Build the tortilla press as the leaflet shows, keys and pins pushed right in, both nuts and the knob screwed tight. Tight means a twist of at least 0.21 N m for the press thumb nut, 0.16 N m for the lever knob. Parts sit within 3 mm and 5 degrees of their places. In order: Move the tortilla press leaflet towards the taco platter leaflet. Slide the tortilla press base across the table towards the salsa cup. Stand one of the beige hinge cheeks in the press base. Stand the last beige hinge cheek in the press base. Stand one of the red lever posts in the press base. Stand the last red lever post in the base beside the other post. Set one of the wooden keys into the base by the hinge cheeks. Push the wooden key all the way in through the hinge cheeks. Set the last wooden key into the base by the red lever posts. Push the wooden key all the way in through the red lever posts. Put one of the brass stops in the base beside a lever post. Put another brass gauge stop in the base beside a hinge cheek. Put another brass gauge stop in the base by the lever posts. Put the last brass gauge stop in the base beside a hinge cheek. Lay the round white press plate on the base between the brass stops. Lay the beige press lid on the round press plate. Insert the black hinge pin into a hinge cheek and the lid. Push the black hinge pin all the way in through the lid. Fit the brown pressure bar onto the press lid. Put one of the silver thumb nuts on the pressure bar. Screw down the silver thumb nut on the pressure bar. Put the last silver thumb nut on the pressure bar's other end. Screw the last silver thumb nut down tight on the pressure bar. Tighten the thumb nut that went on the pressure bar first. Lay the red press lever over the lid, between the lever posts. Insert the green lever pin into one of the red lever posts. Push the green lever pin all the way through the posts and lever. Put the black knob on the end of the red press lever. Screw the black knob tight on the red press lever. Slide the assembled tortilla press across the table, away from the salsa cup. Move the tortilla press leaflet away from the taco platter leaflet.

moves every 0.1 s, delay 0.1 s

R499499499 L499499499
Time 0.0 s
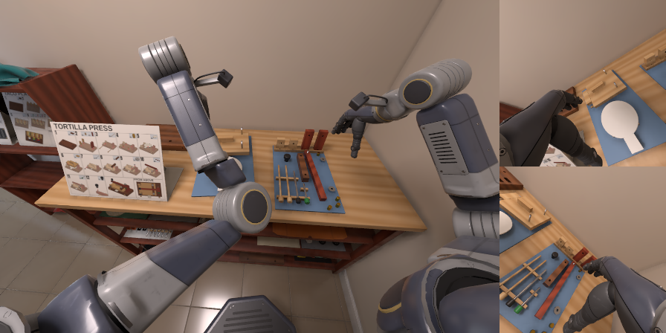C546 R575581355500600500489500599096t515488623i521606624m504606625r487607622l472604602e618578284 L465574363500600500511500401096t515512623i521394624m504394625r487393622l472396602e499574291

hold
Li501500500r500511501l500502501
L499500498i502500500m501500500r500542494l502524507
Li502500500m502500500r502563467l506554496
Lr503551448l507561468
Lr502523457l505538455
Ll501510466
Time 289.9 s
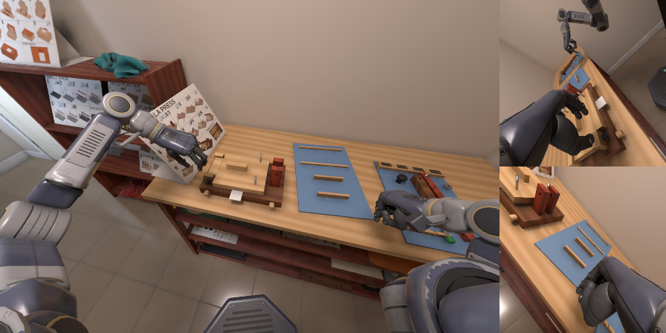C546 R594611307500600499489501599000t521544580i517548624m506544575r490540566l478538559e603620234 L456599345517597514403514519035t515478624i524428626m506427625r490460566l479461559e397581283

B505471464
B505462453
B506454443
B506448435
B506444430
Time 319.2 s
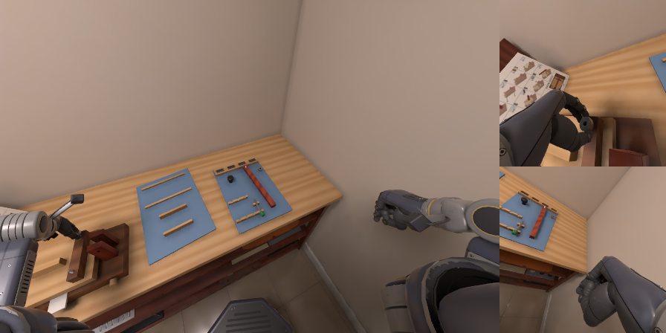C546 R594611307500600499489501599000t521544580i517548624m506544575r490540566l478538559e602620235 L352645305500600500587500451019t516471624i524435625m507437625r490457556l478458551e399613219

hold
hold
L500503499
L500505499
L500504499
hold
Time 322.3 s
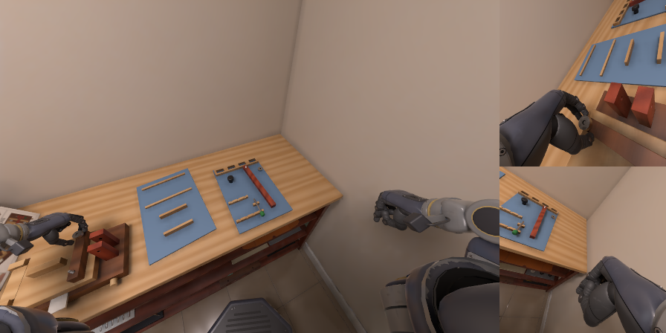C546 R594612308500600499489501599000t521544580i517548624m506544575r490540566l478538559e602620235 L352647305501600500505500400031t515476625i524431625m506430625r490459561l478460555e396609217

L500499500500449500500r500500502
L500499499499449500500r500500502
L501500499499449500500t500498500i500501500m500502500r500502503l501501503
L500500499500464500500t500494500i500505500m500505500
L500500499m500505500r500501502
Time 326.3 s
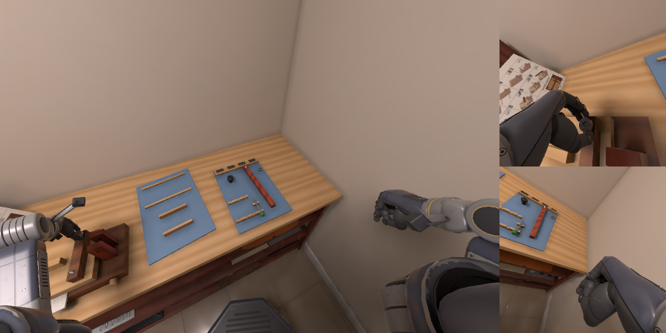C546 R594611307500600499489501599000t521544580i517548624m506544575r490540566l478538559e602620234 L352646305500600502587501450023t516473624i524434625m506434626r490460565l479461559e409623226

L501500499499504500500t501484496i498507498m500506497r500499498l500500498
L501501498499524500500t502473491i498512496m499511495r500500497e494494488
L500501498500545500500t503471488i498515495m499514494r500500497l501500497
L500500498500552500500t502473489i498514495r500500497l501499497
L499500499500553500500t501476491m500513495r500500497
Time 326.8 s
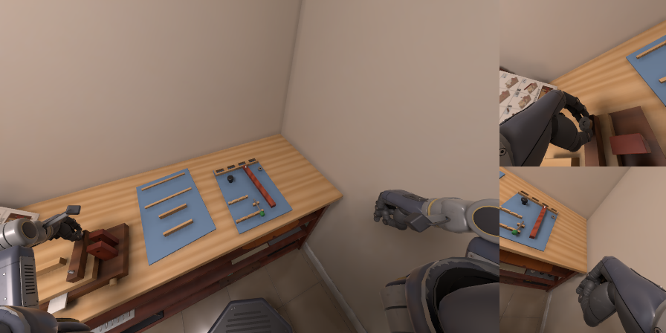C546 R594611307500600499489501599000t521544580i517548624m506544575r490540566l478538559e602620235 L352646305500600500557500418018t516468624i524435625m505436625r490460563l479461557e404619221

L499500499501554500500t501478492i498514496r500500497l500500498
L500500499501555500500t500480493i498513496m501511496r500500497l500500498
L500500499501555500500t500483494i499510497m501509497l500500498
L500500499501555500500t499486495i499509497m500508497r500499498l500499498
L500500499500555500500t499488496i499508498m500507497r500499498l500499498e473460545
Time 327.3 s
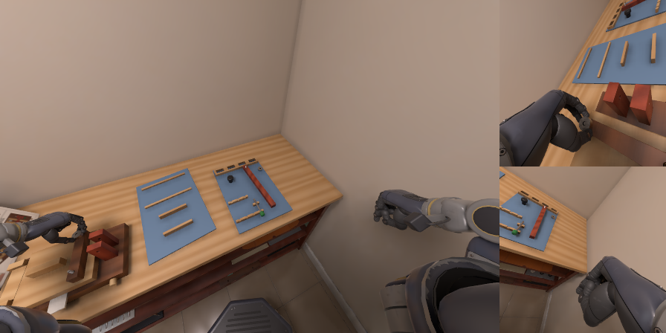C546 R594611307500600499489501599000t521544580i517548624m506544575r490540566l478538559e602620235 L351646305500600501460500409018t516469624i524435625m506435625r490460559l479460553e388603230

L501500499500552500500t499491498i499505499m500505499
L501499499500533500500t500497500i499502500m500502500r500501500l500500501
L501499499500513500500t501500500i500499500m500499500r500501501
Lt501501500i500497500m500498500
L500500498500495500500t500502500i500496500m500497500r500500501l500501500
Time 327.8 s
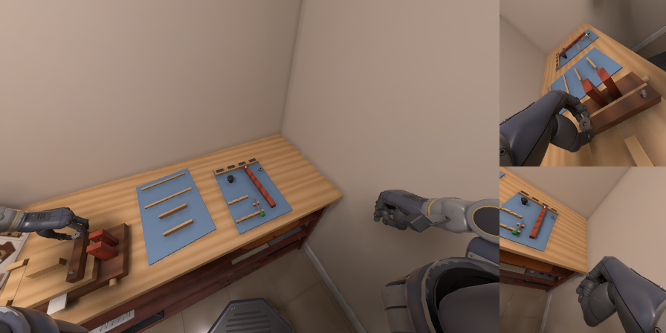C546 R594611307500600499489501599000t521544580i517548624m506544575r490540566l478538559e602620234 L352646305501600501414501449022t516471624i524434625m506434625r491460558l478460553e383592245

L500501498500475500500t500503500i500496500m500497500
L501500499500455500500i500498500m500497500e513531452
L501498498500447500500t500503500r500500502l501500502
L502498498500445500500r500500503l500500503
L502499500501445500500t499502500r500501503l500500503
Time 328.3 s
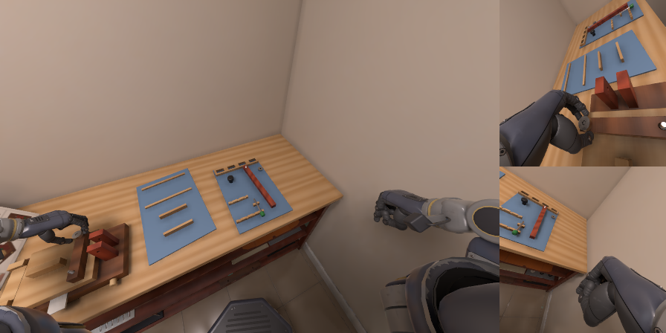C546 R594611307500600499489501599000t521544580i517548624m506544575r490540566l478538559e602620235 L352647305500600500464500407029t516475624i524430625m506430626r491460560l479460554e392607225

L502499501501446500500r500500502e534534484
L502499501500447499500r500500502l500500502
L501499500500447499500i499500500r500500502
L500499500500446500500r500500502l500500502
L501499499499448500500t500497500i500503500m500504500r499499503l501500503
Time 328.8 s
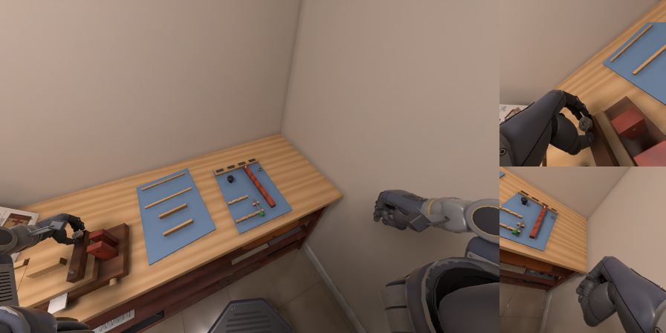C546 R594612307500600499489501599000t521544580i517548624m506544575r490540566l478538559e602620235 L352647305501600501561500421031t515476624i524430625m506430626r491461563l478461557e407622223

L501500499499467500500t500496500i500505500m500505500
Lt500496500m500505500
L500501499499498500500t500496500i500503500m500503500
Lt501492498i499504499m500504498r500500499l500500499
L500500499500499500500t502478493i498510497m500510495r500500497l500500497
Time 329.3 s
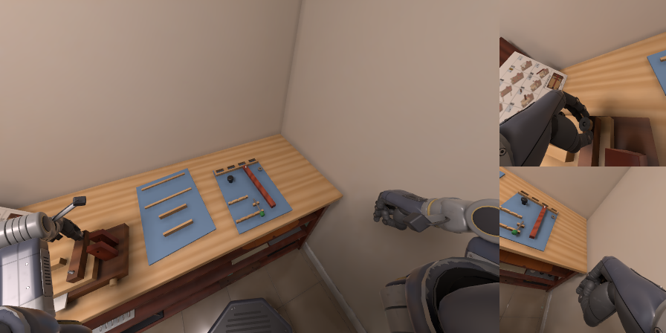C546 R594612307500600499489501599000t521544580i517548624m506544575r490540566l478538559e602620234 L352646305500600501587500451022t515473624i524435625m506435626r490460566l479461560e409624227

Lt503469487i498515494m500515493
Lt503472489i498514495m500513494r500500497l501500497
Lt502473490m499514495r500500497l501499498
Lt501480493i498510497m499511496l501499498
Lt500485495i499507498m499508497r500500497l500500498
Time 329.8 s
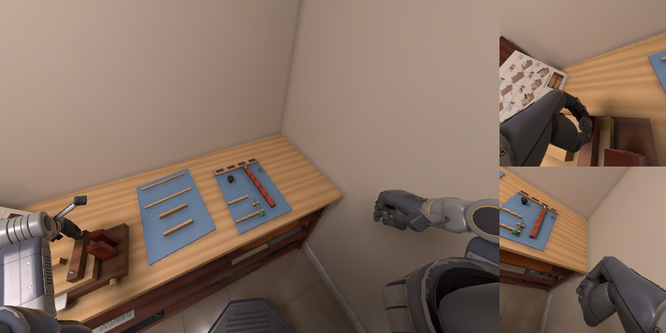C546 R594612307500600499489501599000t521544580i517548624m506544575r490540566l478538559e602620235 L352647305500600501587500451018t516470624i523437625m506436625r490460562l479460556e409624227

Lt500487496i499506499m500507498l500500498
L499500498t500488497i500505499m500506498r500499497l500500498
Lt500489497m500505498r500499497l500499498
Ll500499498
Lr500499498l500499498
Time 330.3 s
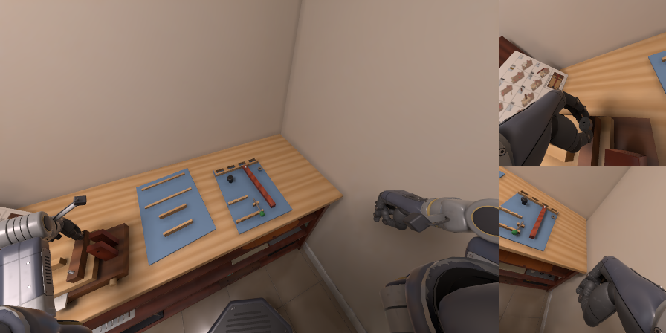C546 R594612307500600499489501599000t521544580i517548624m506544575r490540566l478538559e602620235 L352647305500600501587500451020t515471624i524436625m506436625r490459557l478459552e409624227

Lt500487497m500506498
L500500498500511500500t500485496i499506498m500507498r500498499
L500500498500532500500
L499500498500549500500
L499500498500555500500t500487496
L499500498501555500500e472475494
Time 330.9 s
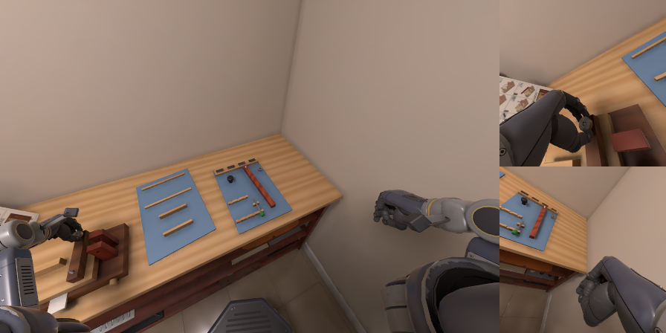C546 R594612307500600499489501599000t521544580i517548624m506544575r490540566l478538559e602620234 L352647305501600500551500414020t516470624i524436625m506436625r490457556l478458551e404619222

L499500498501555500500
L499500499501555500500
L500500499501556500500t500487496i498508498m499508497
L500500499501556500500
L500500499501555500500t500486496i498509498m500509497
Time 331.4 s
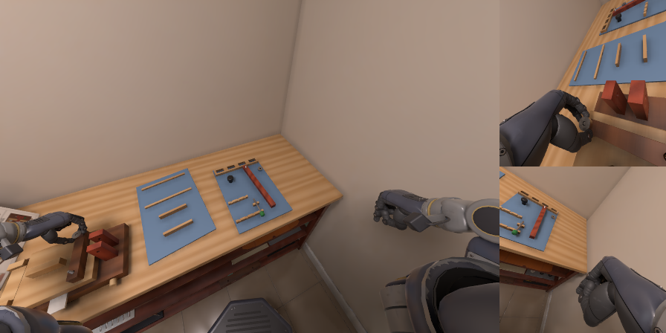C546 R594611307500600499489501599000t521544580i517548624m506544575r490540566l478538559e602620235 L351647305500600500452500412019t516470624i524435625m506436625r490457556l478458551e387602233

L500499499501545500500t500492498i499505499m500505498
L500499499500525500500t500499500i500501500m500501500
Lt500501500i501499500m500499500
Lt500502500i501497500m500497500
L500500498500488500500t500503500i500496500m500496500e501506486
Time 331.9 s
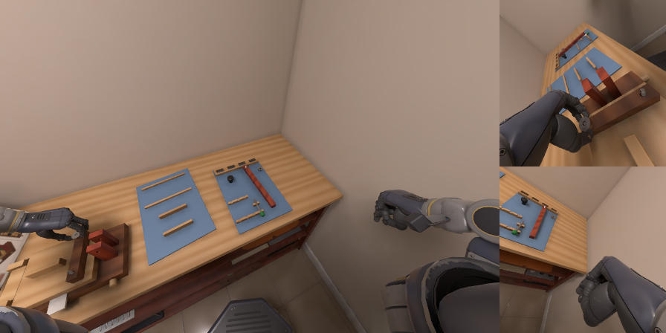C546 R594611307500600499489501599000t521544580i517548624m506544575r490540566l478538559e602620234 L351646305500600501414501448022t516472624i524434626m506435626r490457556l478458551e383593245

L500500499500467500500
L501500499500451500500i500499500
L502499498500446499500e525538453
L502498499500445499500
L502498500500445500500
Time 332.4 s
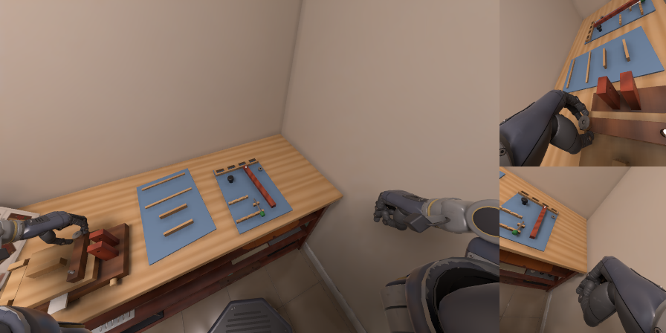C546 R594611307500600499489501599000t521544580i517548624m506544575r490540566l478538559e602620235 L351647305501600500472500404028t516474624i524431626m506431626r490457556l478458551e394609224

L502498501500446500500
L502499500501447500500m500499500r500500501l500500501
L501499500500447500500t499501500r500501502e522519503
L501500500500448499500i499500500r500503503l501503503
L501500500500455500500t499496501i499506500m501506500r500502509l501503508
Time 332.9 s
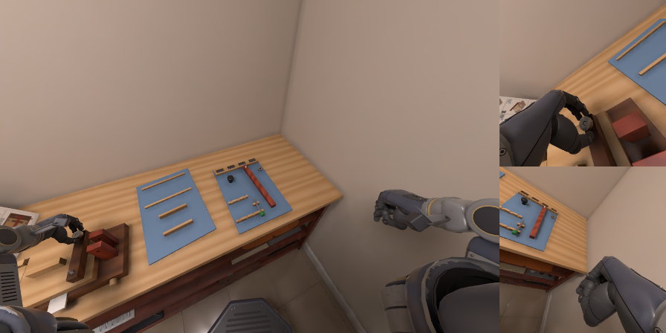C546 R594611307500600499489501599000t521544580i517548624m506544575r490540566l478538559e602620235 L351646305501600501567500425029t516475624i524431626m506430626r490458557l478458552e407622223

L500500499499475500500
L500500499499493500500t499496500
L500500498499499500500t500492497i500505498m500504498l500499501
L501501498499506500500t501484495i499508498m499506497r500500497l501499498
L500501499499527500500i499508497e493493487
